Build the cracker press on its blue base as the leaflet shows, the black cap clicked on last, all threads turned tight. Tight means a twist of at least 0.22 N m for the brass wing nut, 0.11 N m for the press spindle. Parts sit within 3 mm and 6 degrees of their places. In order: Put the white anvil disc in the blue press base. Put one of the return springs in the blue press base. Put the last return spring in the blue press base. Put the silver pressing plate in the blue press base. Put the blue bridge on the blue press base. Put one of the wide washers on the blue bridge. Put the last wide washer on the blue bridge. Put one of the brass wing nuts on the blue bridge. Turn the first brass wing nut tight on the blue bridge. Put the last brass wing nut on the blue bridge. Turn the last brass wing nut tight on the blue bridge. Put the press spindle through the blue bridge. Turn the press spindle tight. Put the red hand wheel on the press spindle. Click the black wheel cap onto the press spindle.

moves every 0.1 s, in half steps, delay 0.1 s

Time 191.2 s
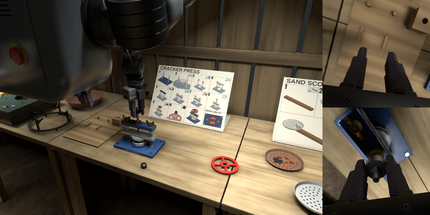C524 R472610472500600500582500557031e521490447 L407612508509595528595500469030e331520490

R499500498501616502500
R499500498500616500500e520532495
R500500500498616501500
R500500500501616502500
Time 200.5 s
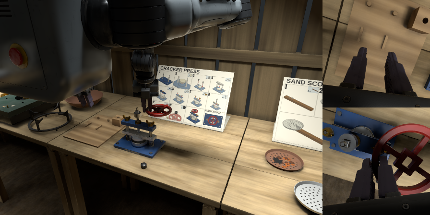C524 R481598464498597522600501506012e549504431 L407613508509595528595500469030e331521490

R404468530504464500500
R438506518503478501500
R477540507
R496540502
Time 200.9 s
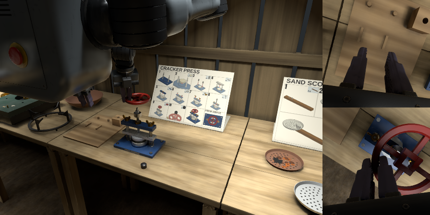C524 R461592469492597523595500530012e535501442 L407612508509595528595500469030e331521490

R501522502502500499500
R502510499
hold
hold
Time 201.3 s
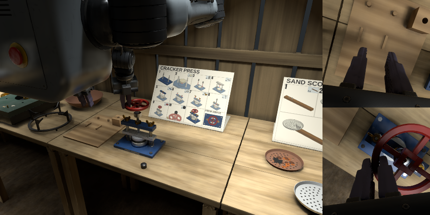C524 R461598470492597524595500531012e534505442 L407612508509595528595500469030e331521490

hold
R500502500
R501506502500502500500
R501508502
R500508500
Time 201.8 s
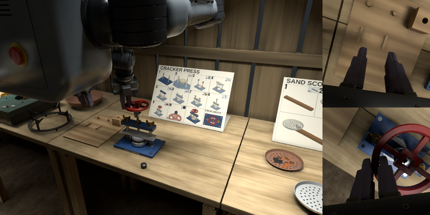C524 R461599470492597524595500530012e534506442 L407613508509595528595500469030e331521490

R500508500
R500508500
R500510500
R500510500
